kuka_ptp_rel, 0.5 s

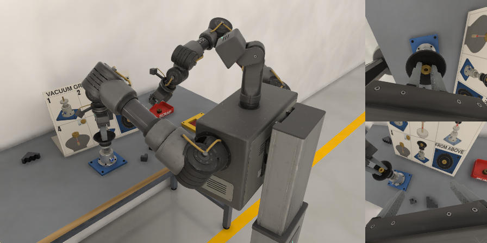R joints 116 22 -101 122 -69 -19 -11, 554 -85 219, 59 22 -78, 34 -94 0, 110. L joints 117 4 -133 74 -57 37 -142, 619 127 148, 0 0 -100, 85 -53 0, 22. Torso joints 710. Base. Camera -357 896 968, 51 -68 -53, -80 -60 0

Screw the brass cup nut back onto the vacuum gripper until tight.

R: PTP_REL {A1 0.05, A2 -0.06, A3 0.01, A4 0.07, A5 -0.05, A6 0.00, A7 0.13}
L: PTP_REL {A1 0.45, A2 -0.07, A3 -0.83, A4 0.55, A5 1.21, A6 0.28, A7 -4.23}
L: GRIP(32.5)
